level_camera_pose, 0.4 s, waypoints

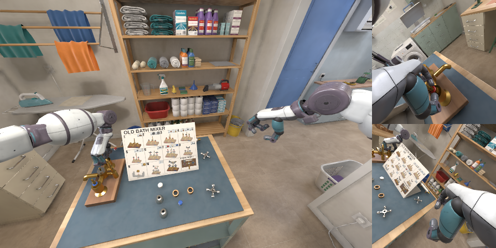R 334 376 422, -2 100 0, -60 -1 80, 18, tips 24 31 133, 26 85 135, 9 55 92. L -464 599 460, 1 100 0, 1 0 100, 11, tips 25 -35 133, 27 -77 135, 9 -55 85. Base. Camera 708, 0 59 81, 100 0 0
R583594355498600500440499580018t500500500i500500500m500500500 L384650365501600500501500600011t500500500i500500500m500500500 B500500500

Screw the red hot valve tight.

Rt500500499 L384650366500600499452501588019t499507501i499493500m500500502
